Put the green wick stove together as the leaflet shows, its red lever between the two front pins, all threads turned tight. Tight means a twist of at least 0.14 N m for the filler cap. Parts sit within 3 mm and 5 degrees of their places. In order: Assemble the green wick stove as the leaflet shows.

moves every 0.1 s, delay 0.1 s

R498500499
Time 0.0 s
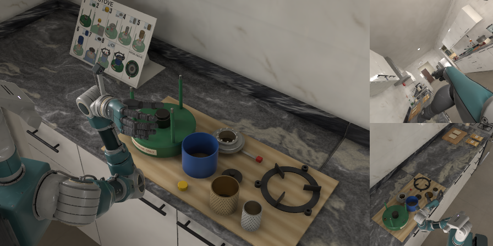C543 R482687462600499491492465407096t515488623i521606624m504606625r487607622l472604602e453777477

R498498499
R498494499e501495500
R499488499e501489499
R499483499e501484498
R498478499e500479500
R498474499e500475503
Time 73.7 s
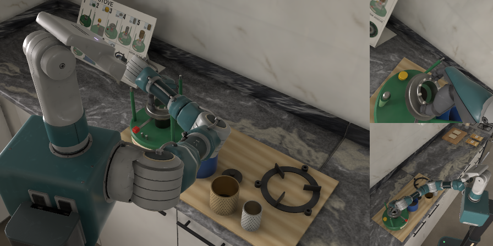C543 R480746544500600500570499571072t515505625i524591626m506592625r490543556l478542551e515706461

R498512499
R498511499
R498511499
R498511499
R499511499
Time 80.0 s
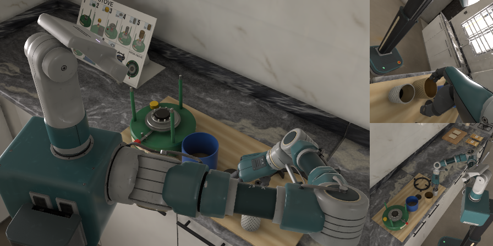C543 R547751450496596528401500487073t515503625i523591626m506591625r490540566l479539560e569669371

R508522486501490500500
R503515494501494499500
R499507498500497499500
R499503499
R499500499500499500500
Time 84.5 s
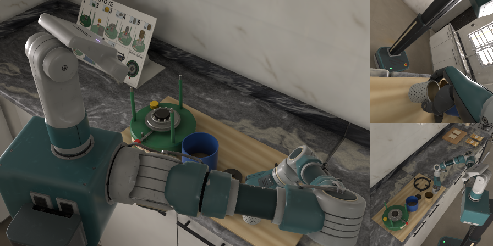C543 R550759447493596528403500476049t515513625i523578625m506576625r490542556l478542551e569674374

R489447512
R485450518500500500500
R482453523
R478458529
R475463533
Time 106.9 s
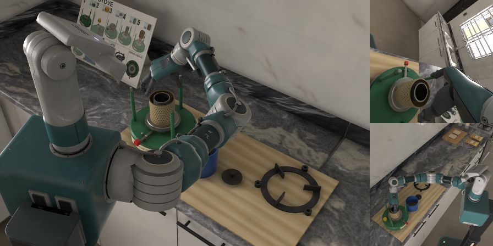C543 R483728541493596528404501473096t515488623i524601626m507606625r490541566l479539559e530690460

R531484463501495500500
R532491460500495500500
R531495460500495501500
R530500461500495501500
R530507462500495500500
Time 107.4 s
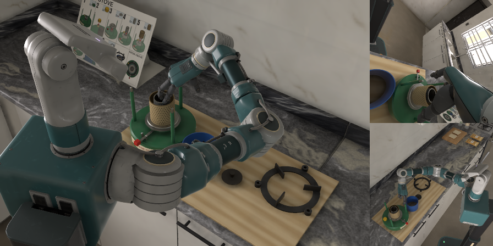C543 R498723524490595529406501466096t515488623i524601626m507606625r490540566l479539559e545691447

R529518464500495500500e523506467
R525528469500495501500
R520538476500494501500
R513544483500494500500
R508545489500495500500
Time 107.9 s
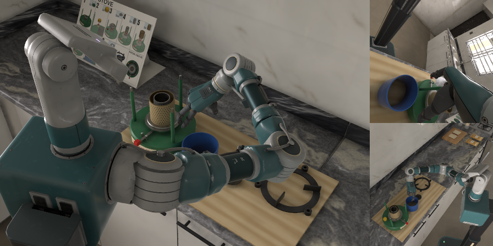C543 R511736508487595529410500457096t515488623i524601626m507606625r490540566l479539559e556695431

R503542493500496500500
R501534496500497500500
R500523498500498500500
R499512499501498500500
R499506499
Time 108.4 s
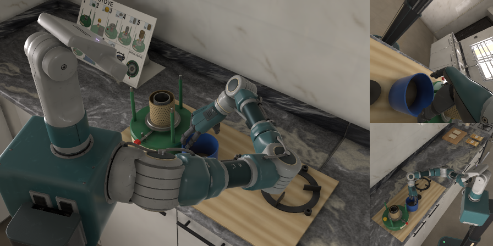C543 R513754506484595528413500452096t515488623i524601626m507606625r490540566l479539559e554703428

hold
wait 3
Rt500499500i500506498
Rt500494498i500513495m499505498r500500506l500500502
R498500499t500485492i499519490m499513493r499508526l501500515
Rt502480487i498521486m498518488r496544547l496520540
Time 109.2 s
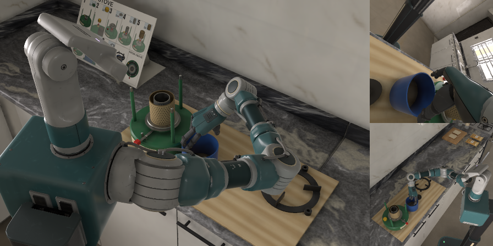C543 R513754506484595529413500451096t515486622i524606624m506607625r490540567l479539560e554703428

Rt501482486i498517485m498518486r492579536l492562539
Rt500490490r496576514l488583510
Rt498496495i499505494m499507494r503546494l493565488
Rr505516493l498531479
Rt500499499r503510494l501509490
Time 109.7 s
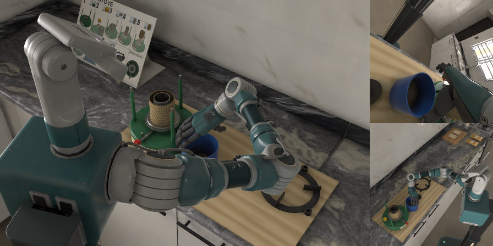C543 R513754506484595529413500451096t515464607i521629607m504630609r485622609l468620590e554703428

R499503499t500501501i500499501m500499501r502505498l502502497
R499509499499501500500t500506504i500497502m500497501e499500502
R498515499t500504504i500495504m500495504r500497503l501499501
R498518500t500503504i500496504m500496504r500497503
R498518499t500503502i500499501m500499500r500496504l500499501
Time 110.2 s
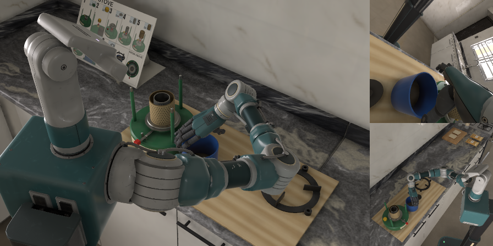C543 R513759506485595528412500452096t515468610i521626610m504627611r488627607l471620589e553704429

R499514499t500499500i500500501m500499501r500499501
R499508499t500503502i500498501r500499501
R499503499t500510506i500493504m500496503
Rt500501501i500499500m500500501r500499501
Rt500505503i500496502m500498501r500495504l500498502
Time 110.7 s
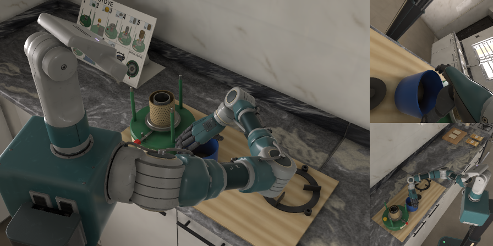C543 R513764506485595528412500452096t515474615i521621613m504624613r488624610l471618591e552706429

Rt500503502i500498502
Rt500506503i500496503m500498501r500496503
Rt500506503i500496502m500497501r500497502l500499501
Ri500496502m500497502r500497502l500498501
Rt500505502l500498502
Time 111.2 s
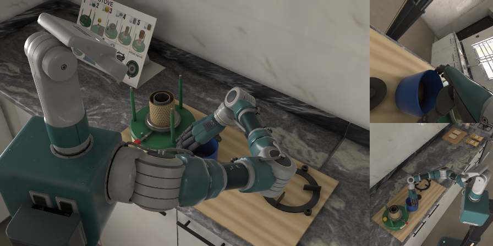C543 R513764506485595528412500452096t515478617i521618615m504622614r488619614l471616594e552706429

Rt500505502i500497502m500498502
Rt500506503i500496503m500497502r500498501l500498501
Rt500507502i500494503m500496502r500498502l500498502
Rt500508503i500493504m500496502r500497502l500498502
Rt501510503i500491504m500496502r500497502l500498502
Rt500510503i500490504m500496502
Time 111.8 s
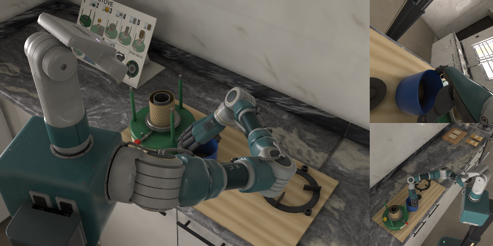C543 R513764506484595528412500452096t515483619i521616617m504617617r488615617l471612597e552706429

Rt500513503i500489504m500495502r500498501l500498501
Rt499514504i500489505m500495502r500498501l500498501
Rt499515504i499488505m500495502
Rt499517504i499487505m500494502r500496501
Rt499519504i499486505m500493502l500499501
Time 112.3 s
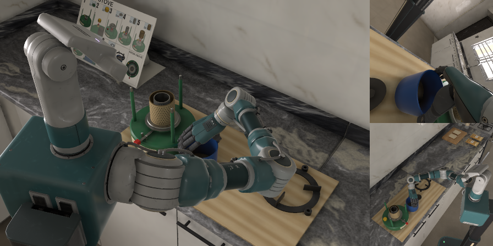C543 R513764506484595528412499452096t515484620i521615618m504615619r488612618l472608599e552706429

Rt499520504i500485505
Rt499522505m501492503
hold
Rt499524505i499484506
Rt499526505
Rt500527505i499483506m500492502
Rt500528505r500496501
R498499499
R498490499t500530505i499481506m500491502r501496502
R499478499
R499463499
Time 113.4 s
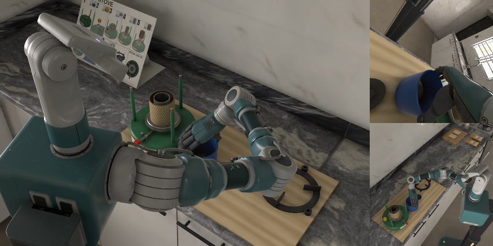C543 R513762506484595528412500452096t515484620i521615619m504615620r487612619l472608600e552706429

R498454498r501494502
R498448499e508480503
R498447499e507478504
R498446499
R497446500
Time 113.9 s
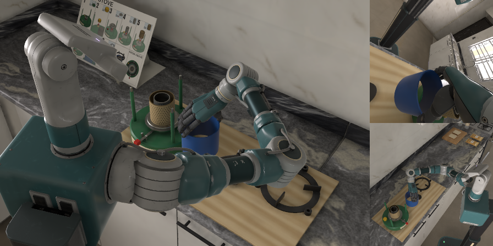C543 R513735506484595528412500452096t516484621i521615619m504615620r488611619l472608600e557695429

R496447502t498530504i499482505r501493502
R493448504
R489449509
R485451513e491478524
R479457520e485478530
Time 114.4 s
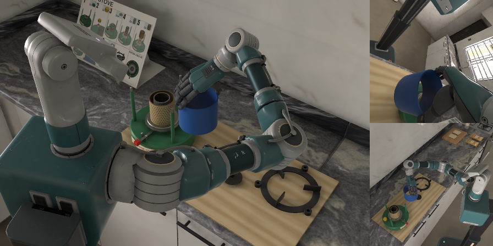C543 R510711509484595528412500452096t516485621i521615618m504616620r488611619l472608600e556688434

R474464527e479479534
R469476533
R466486536
R464497537
R465504538
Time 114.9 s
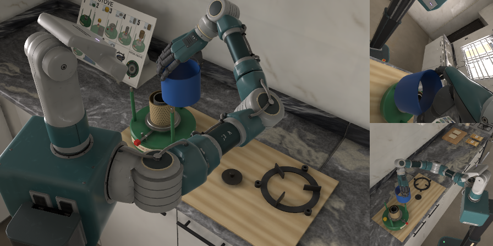C543 R496698525484595527413499452096t516485621i521615618m504616620r488612619l472608600e544678452

R466513536t496528503m501490502r502492503
R469519533
R476527526
R484530517i498481506r502489503
R491526508
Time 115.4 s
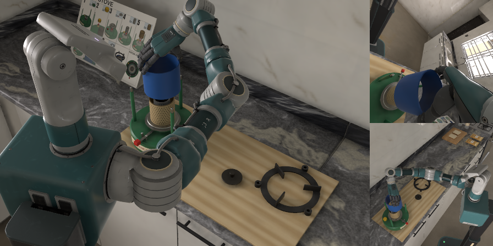C543 R481709542484595527412499452096t515486621i521616618m505616620r488612619l472608600e522678466

R496517502e494505502
R498509499e498500501
R499504498
hold
R498500499
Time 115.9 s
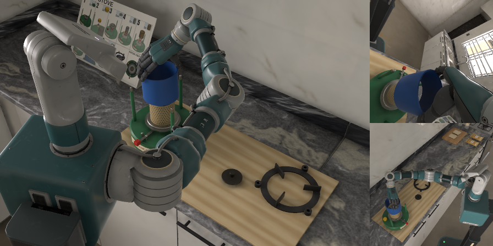C543 R480714543484595528412500452096t515486621i521616618m505616620r488612619l472608600e522680466

hold
hold
hold
R501505499503500502500
R503513500505500503500
R503524500504500502500
